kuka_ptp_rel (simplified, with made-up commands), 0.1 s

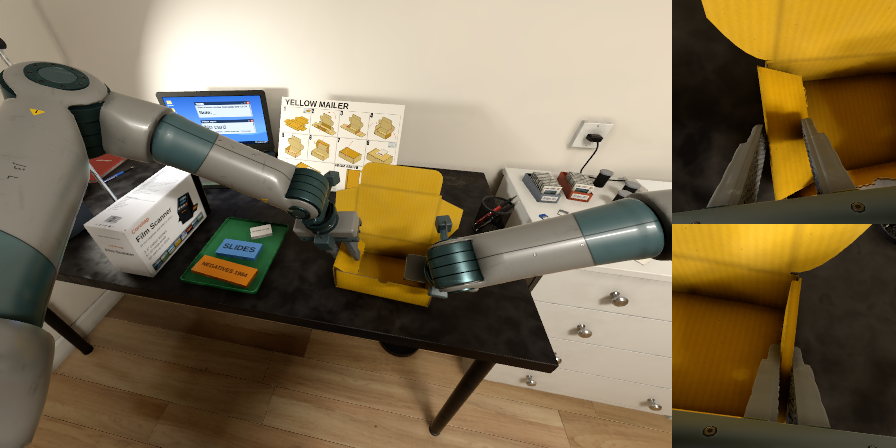R joints 97 27 -117 124 -134 78 -68, 606 -109 26, 58 -4 -81, -5 -100 2, 9. L joints 107 33 -121 118 -113 50 -86, 615 93 58, 38 -23 -90, -7 -97 22, 40. Torso joints 566. Base. Head 12 40. Camera 136 17 561, 75 16 -64, 21 -98 0

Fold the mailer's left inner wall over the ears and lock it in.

R: GRIP(0.4)
L: PTP_REL {A1 -0.66, A2 -1.96, A3 -0.82, A4 0.63, A5 -3.07, A6 3.47, A7 2.50}
L: GRIP(36.9)
